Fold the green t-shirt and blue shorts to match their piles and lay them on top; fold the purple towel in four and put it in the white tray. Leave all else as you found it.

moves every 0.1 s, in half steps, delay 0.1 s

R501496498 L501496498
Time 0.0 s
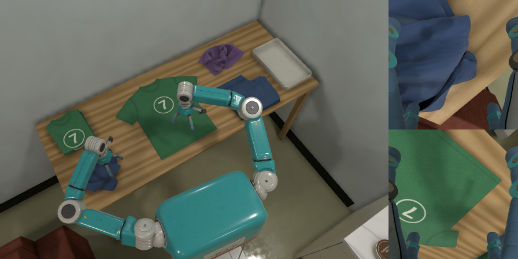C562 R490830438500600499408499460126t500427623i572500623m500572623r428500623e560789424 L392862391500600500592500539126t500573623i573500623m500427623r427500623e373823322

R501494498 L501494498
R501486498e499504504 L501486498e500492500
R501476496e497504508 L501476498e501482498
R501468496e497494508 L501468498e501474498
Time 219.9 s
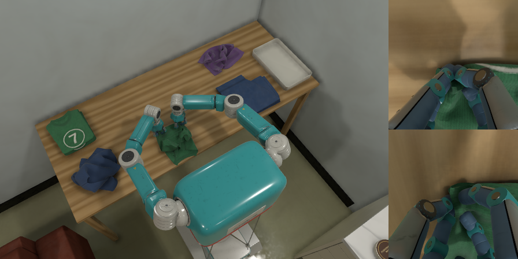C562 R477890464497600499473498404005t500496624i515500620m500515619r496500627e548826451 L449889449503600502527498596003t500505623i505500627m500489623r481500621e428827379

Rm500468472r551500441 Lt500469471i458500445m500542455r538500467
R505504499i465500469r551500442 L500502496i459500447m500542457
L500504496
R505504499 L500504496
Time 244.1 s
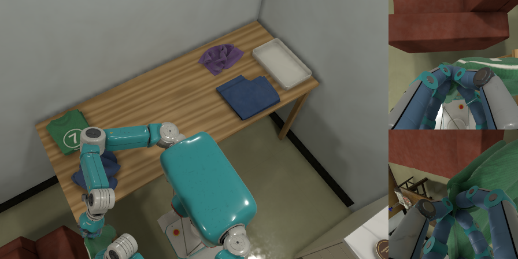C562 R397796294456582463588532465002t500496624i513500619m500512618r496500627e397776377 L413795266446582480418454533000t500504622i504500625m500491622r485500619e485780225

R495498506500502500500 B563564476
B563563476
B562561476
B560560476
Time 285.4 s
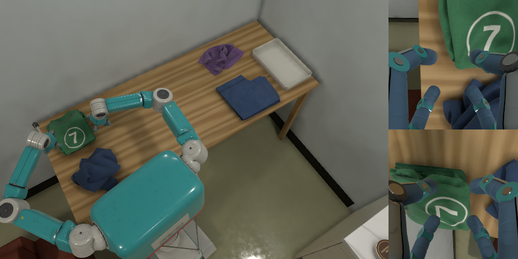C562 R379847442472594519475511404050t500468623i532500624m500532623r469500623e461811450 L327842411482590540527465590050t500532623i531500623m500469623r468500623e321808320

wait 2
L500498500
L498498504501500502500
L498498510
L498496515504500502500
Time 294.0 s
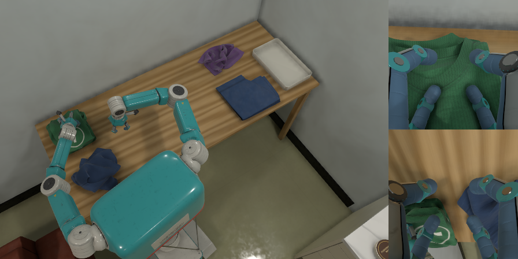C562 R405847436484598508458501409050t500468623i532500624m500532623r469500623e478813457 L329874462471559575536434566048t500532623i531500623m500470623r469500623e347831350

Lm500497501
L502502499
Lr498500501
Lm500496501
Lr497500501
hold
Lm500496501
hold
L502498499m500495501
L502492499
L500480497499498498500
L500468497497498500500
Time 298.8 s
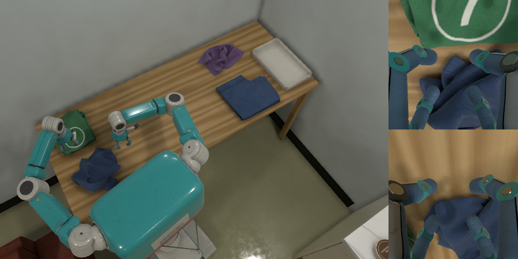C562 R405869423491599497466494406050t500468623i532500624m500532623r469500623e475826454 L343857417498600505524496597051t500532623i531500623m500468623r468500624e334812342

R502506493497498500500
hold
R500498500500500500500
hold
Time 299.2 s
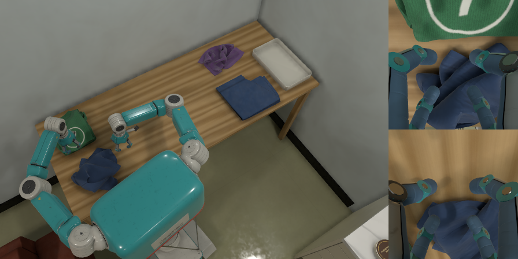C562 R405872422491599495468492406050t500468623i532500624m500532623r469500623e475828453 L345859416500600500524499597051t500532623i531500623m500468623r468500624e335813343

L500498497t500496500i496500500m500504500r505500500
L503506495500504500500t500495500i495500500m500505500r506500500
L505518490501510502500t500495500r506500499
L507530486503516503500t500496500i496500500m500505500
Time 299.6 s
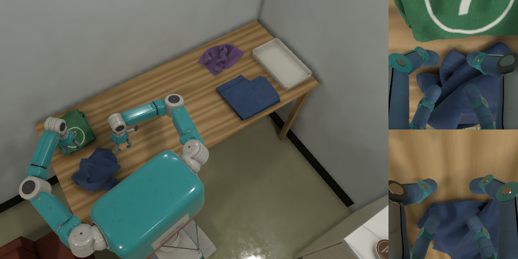C562 R405872422491599495467492406050t500468623i532500624m500532623r469500623e475828453 L345860415500600501526499597043t500528623i528500623m500471623r472500624e335814343

L510538481504520505500t500494498i491500497m500509497r510500497
L510542478504524505500t500499500i498500500m500502500r501500500
L509546479504524505500t500495499i493500498m500507498r507500498
L509546479504524502500t500501501i502500501m500498501r497500501
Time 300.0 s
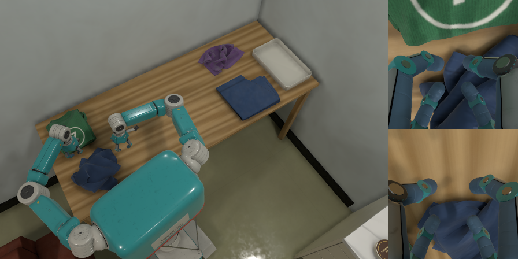C562 R405872422491599495467492406050t500468623i532500624m500532623r469500623e475828453 L346869411497600503541498591033t500524622i523500622m500477622r478500622e332818339

L510542481504522502500m500498501
L508532482503518503500t500503501
L506522489503512503500i502500501
L503510495501506502500
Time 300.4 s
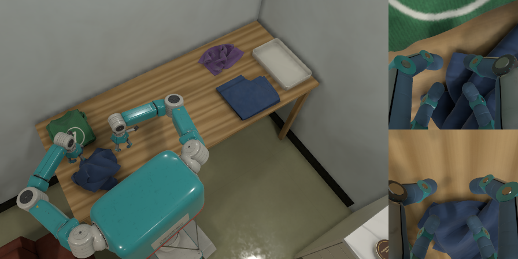C562 R405872422491599495467492406050t500468623i532500624m500532623r469500623e475828453 L348878408496600507554497584035t500524623i524500623m500476623r476500623e330823334

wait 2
L502496499
L502496499500502500500t500499500i499500500
L502496499500504500500t500496498i494500498m500505498r505500498
L502498499500508500500t500499500i499500500m500501500r501500500
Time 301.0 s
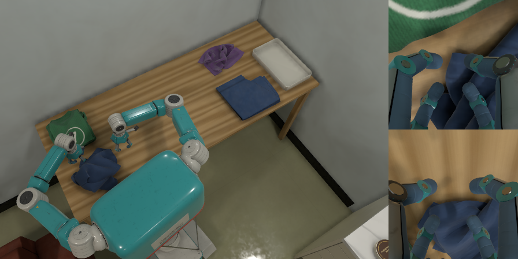C562 R405872422491599495467492406050t500468623i532500624m500532623r469500623e475828453 L348879407496600507556497583036t500525623i524500623m500476623r475500623e330824334

L499498498500514500500t500497499i495500499m500505499r504500499
L499498498498520501500t500494498i492500497m500508497r508500497
L500500497500526503500t500501501i502500501m500499501r499500501
L502502499500532503500
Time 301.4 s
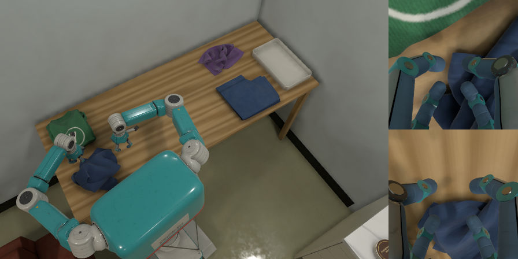C562 R405872422491599495467492406050t500468623i532500624m500532623r469500623e475828453 L348879407496600507564497577026t500520622i519500622m500481621r480500621e329824334

L500504497498532501500
L499506498498532501500
L499508498500534503500i501500500
L500508497500534503500m500499500
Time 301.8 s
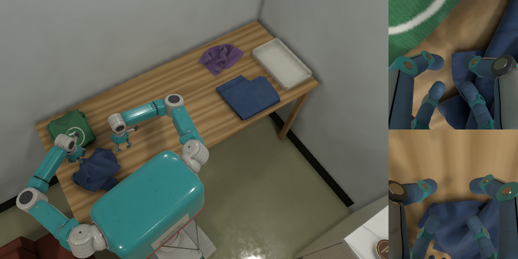C562 R405872422491599495467492406050t500468623i532500624m500532623r469500623e475828453 L348881407496600507580499560032t500523624i523500623m500478623r477500623e329824334

L502508499497534503500
L502510499497532503500
L502510499500528503500
L502514499501524502500
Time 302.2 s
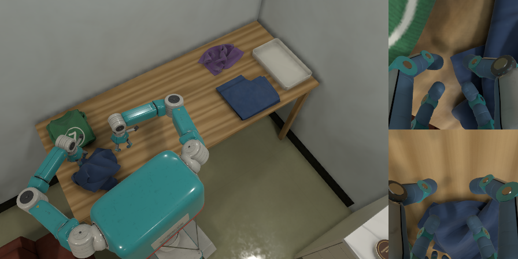C562 R405872422491599495467492406050t500468623i532500624m500532623r469500623e475828453 L348883407496600507593501537033t500523624i523500623m500477623r477500623e329824334

L502516499500516500500
L502518499498508501500
L502518499498504501500
L502518499500504500500
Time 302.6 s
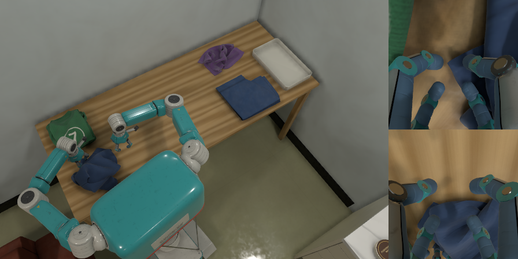C562 R405872422491599495467492406050t500468623i532500624m500532623r469500623e475828453 L348887407496600507597502525033t500523624i523500623m500477623r477500623e330825334

L502512499
L502506499500502500500
L502504499
hold
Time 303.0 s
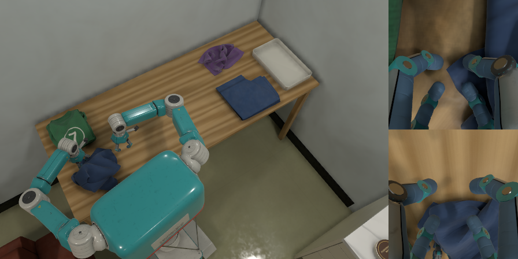C562 R405871422491599495467492406050t500468623i532500624m500532623r469500623e475828453 L348890407496600507597502523033t500523624i523500623m500477623r477500622e330827334

Lt500500499
hold
Lt500495500i496500500m500504500r502500501
Lt500496500i495500500m500505500r503500501
Lt500496500i495500500m500505500
Lt500495500i495500500m500505500r503500501
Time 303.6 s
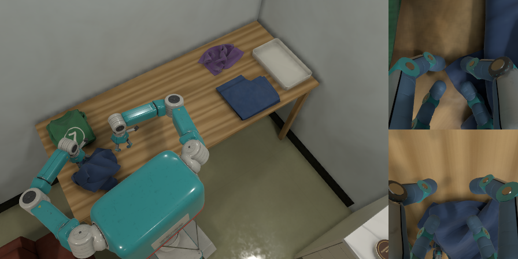C562 R405872422491599495467492406050t500468623i532500624m500532623r469500623e475828453 L348890407497600506597502523026t500520623i520500623m500480623r480500622e330827334

Li495500500m500505500r503500501
Lt500495500i494500500m500505500r504500501
Lt500495500i494500500m500505500r504500501
Lt500495500i494500500m500506500r504500501
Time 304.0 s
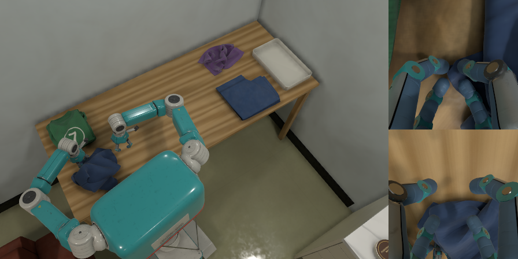C562 R405872422491599495467492406050t500468623i532500624m500532623r469500623e475828453 L348890407497600507597502523016t500515623i515500624m500485623r483500623e330827334

Lt500494500i494500500m500506500r505500501
Lt500494500i493500500m500506500r500500499
Lt500493499i493500499m500507499r499500499
Lt500496499i491500500m500507499
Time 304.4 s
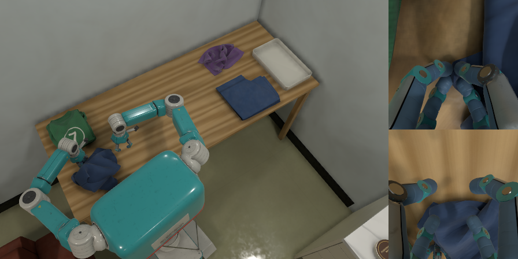C562 R405872422491599495467492406050t500468623i532500624m500532623r469500623e475828453 L348890407497600507597502523007t500511625i510500625m500490624r485500623e330827334

Lt500498498i491500500m500509501
Li496500497
Lt500495498i492500496m500510498r501500500
L500506497t500482491i473500482m500524481r519500490
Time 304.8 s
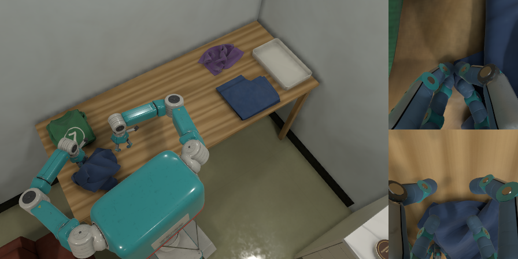C562 R405872422491599495467492406050t500468623i532500624m500532623r469500623e475828453 L348890407497600507597502523003t500511624i508500626m500495627r484500623e330827334

Lt500471479i458500463m500537459r534500474
Lt500465468i453500445m500542441r540500460
Lt500466469m500543444r537500463
Li454500446m500543445r536500464
Lm500543446
hold
Lr536500465
hold
L502506496
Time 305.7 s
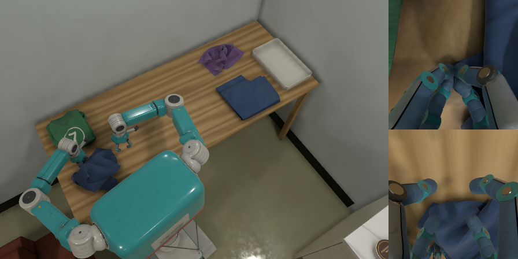C562 R405872422491599495467492406050t500468623i532500624m500532623r469500623e475828453 L348890407497600507597502523001t500509624i506500625m500495625r489500620e330827334

hold
hold
hold
L500506494
hold
L503506495
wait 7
L500500494
L500490494500498500500
L500478494500496500500
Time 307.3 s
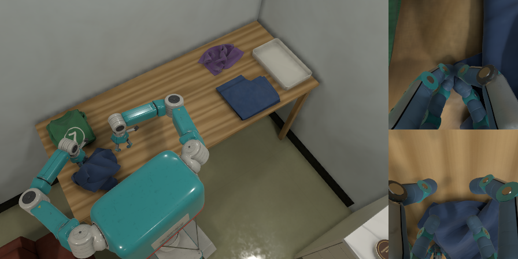C562 R405872422491599495467492406050t500468623i532500624m500532623r469500623e475828453 L349890407496600507597502523001t500509624i505500625m500495625r489500620e330827334

L500466497
L500454497500496500500
L499446496500494500500
L499442496500492500500
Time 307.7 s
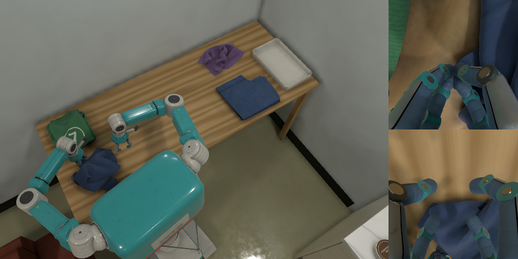C562 R405872422491599495467492406050t500468623i532500624m500532623r469500623e475828453 L348884406496600507597502525001t500509624i505500625m500495625r489500620e329824333

L502438496500492500500
L502438493503492500500
L502438490503490500500
L506442489503490500500e493482492
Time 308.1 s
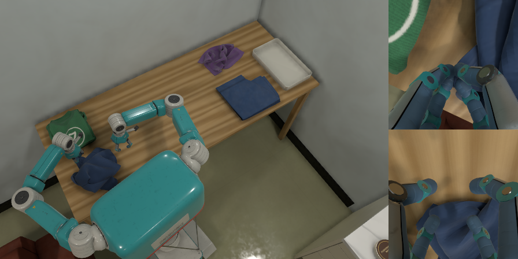C562 R405872422491599495467492406050t500468623i532500624m500532623r469500623e475828453 L348871405496600508595502531001t500509624i505500625m500495625r490500620e327817332

L506440489503490500500
L508442485503490500500
L510442484503488500500
L511442480504488502500
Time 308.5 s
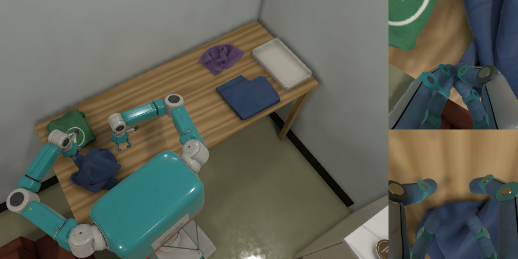C562 R405872422491599495467492406050t500468623i532500624m500532623r469500623e475828453 L349859403495599510592501538001t500509624i505500625m500495625r490500620e326813330

L513442478504490502500
L513444478503490500500t500469472i456500447
L514448480503490500500
L513456481502492499500
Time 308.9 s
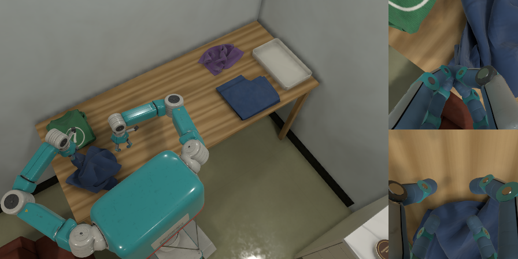C562 R405872422491599495467492406050t500468623i532500624m500532623r469500623e475828453 L352848399493599512589500546000t500506622i504500625m500494625r490500620e324807327

L510462484502494499500
L507472486500496500500
L506480492501496502500
L506488495
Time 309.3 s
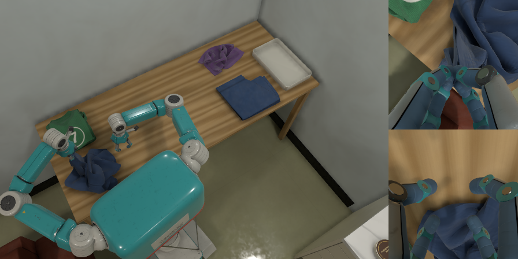C562 R405872422491599495467492406050t500468623i532500624m500532623r469500623e475828453 L354840395493599513587500550000t500506622i504500625m500494625r490500620e323803326

L503494497500500500500
hold
hold
hold
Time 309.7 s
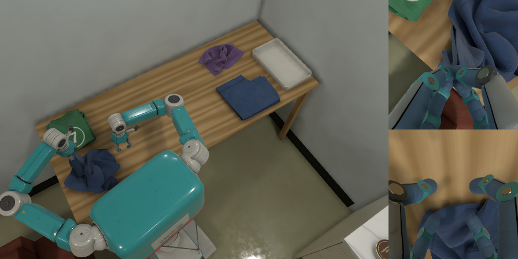C562 R405872422491599495467492406050t500468623i532500624m500532623r469500623e475828453 L354839395493599513586500551000t500506622i504500625m500494625r490500620e323802326

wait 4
R502492499 L500492497
R502482499e500482500 L502482499e502486499
R502468499e502468499 L502466499e502468499
R502454499e502462496 L503454497e503458497
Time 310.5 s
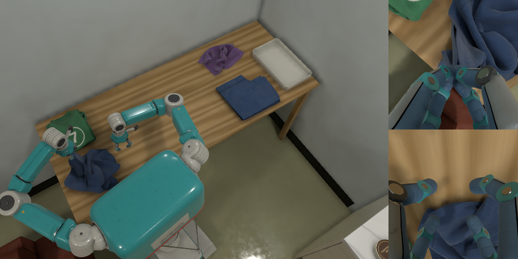C562 R405869422491599495467492406050t500468623i532500624m500532623r469500623e475827453 L354837395493599513586500551000t500506622i504500625m500494625r490500620e323801326

R503446497e502458496 L502446496e503452497
R502444499e500454497 L502444499e504450499
R500454500e500460497 L500454500e503456497
R502460499e500466497 L502460499e502462499
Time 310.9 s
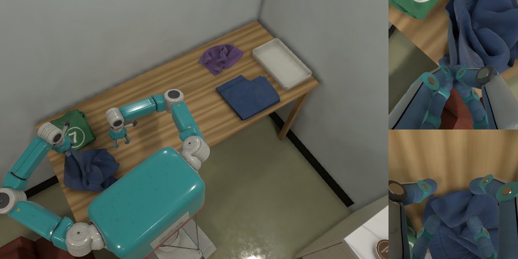C562 R405858422491599495467492406050t500468623i532500624m500532623r469500623e475817452 L354826395493599513586500551000t500506622i504500625m500494625r490500620e324791325

R500464497e500466497 L502462499e502464499
R500462497e500466497 L502460499e502464499
R502462499e502466496 L502462499e502464499
R503458500e503462497 L502458499e502460499
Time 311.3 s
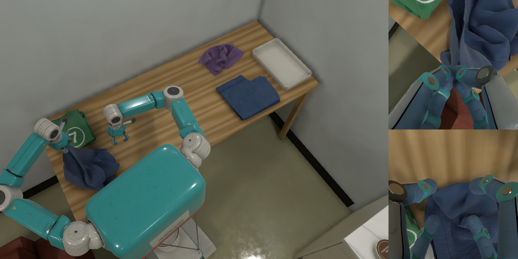C562 R405850422491599495467492406050t500468623i532500624m500532623r469500623e475809452 L354818395493599513586500551000t500506622i504500625m500494625r490500620e325782325

R502458499e502462499 L502456499e502456499
R502462499e500468497 L502460499e502462499
R502470499e502472496 L500470497e500468497
R502482499e502482496 L500482497e499480498
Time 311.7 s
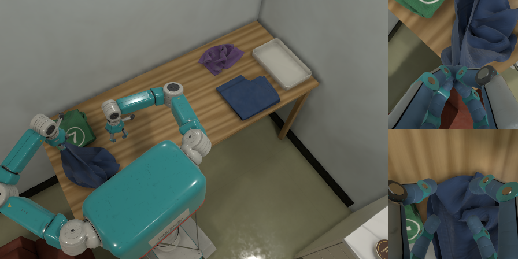C562 R405842422491599495467492406050t500468623i532500624m500532623r469500623e475802451 L354810395493599513586500551000t500506622i504500625m500494625r490500620e325774325

Le500492500
hold
L502496499
hold
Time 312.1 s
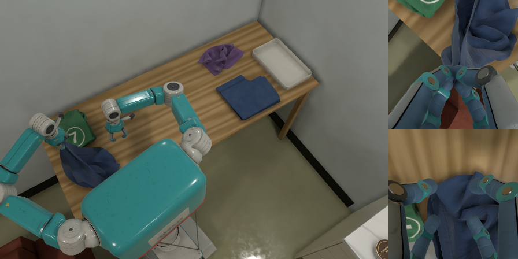C562 R405842422491599495467492406050t500468623i532500624m500532623r469500623e475799451 L354809395493599513586500551000t500506622i504500625m500494625r490500620e325771325

R502496499
hold
hold
L502496499
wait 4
R502498499498500504500 L504488499503500500500
R503500500497500505500 L507480499
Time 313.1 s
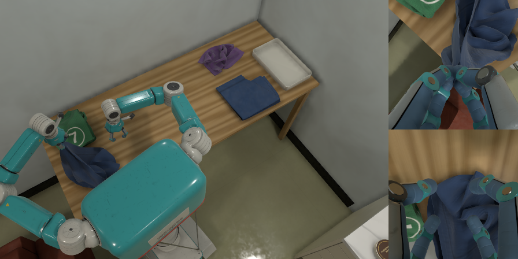C562 R405842422491599495467492406050t500468623i532500624m500532623r469500623e475799451 L354809395493599513586500551000t500506622i504500625m500494625r490500620e325771325

R503504503494498511500 L511468498506500500500
R501506504492498515500 L516458497511500501500
R502508506490498519500 L517448496514500501500
R502508506488498523500 L519442497514500501500
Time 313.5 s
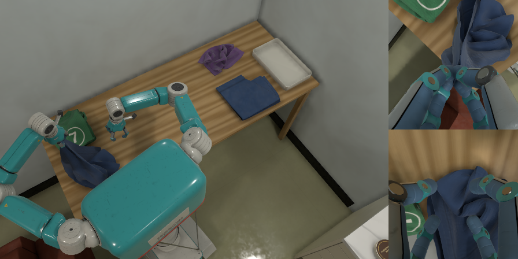C562 R405843423482598490469485406050t500468623i532500624m500532623r469500623e480802452 L356802395492598519586497550000t500506622i504500625m500494625r490500620e325769324

R504510507488498523500 L520440499514500501500
R502510509488496523500 L521440497516500500500
R501512507487496525500 L520440496516502500500
R502512506487498525500 L520440496516502500500
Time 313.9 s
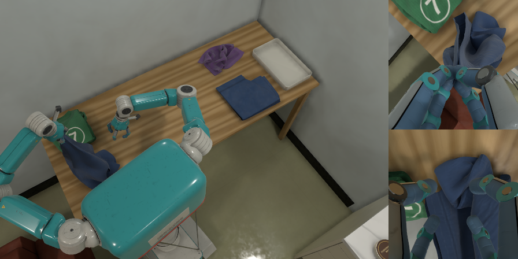C562 R404846425466592481475471407050t500468623i532500624m500532623r469500623e490807452 L360790395492595530586491550000t500506622i504500625m500494625r490500619e325764322

R502510506488498523500 L521440497516500500500
R504512507488498523500 L521440497514500501500
R501512507487496525500 L521440497514500501500
R501512507488496523500 L521442497516500500500
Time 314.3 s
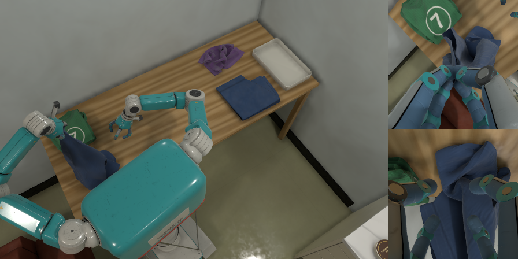C562 R404849426451582472483459410050t500468623i532500624m500532623r469500623e500814450 L364778395492591540587486548000t500506622i504500625m500494625r490500619e326758321

R502510506489498520500 L519448497514500501500
R503508503492498518500 L514456498511500501500
R503504503493498514500 L511466498508500501500
R500502503497500508500 L509476498506500500500
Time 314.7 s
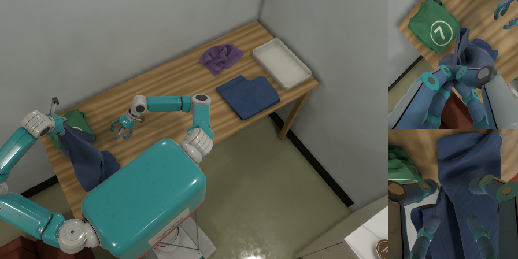C562 R404851427440572465492451413050t500468623i532500624m500532623r469500623e507819447 L368768395492587549587482546000t500506622i504500625m500494625r490500619e327754321

R500500500498500504500 L503486497
L502492499
hold
hold
